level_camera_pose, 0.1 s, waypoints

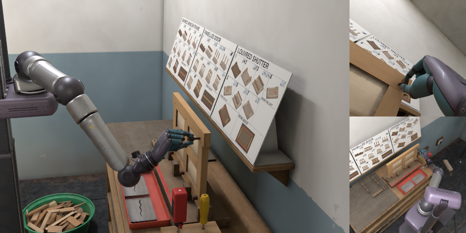R 64 556 1277, 97 2 23, 2 -100 1, 2, tips 16 35 125, 16 58 126, 7 45 62, -10 43 56, -22 42 51. Camera 1653, 1 35 94, 100 -3 0
R516639569597502523502400501002t500500500i500500500m500500500r500500500l500500500

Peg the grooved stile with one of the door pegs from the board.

R518639570597503523503400501000t502513496i502488496r500499500l501499501
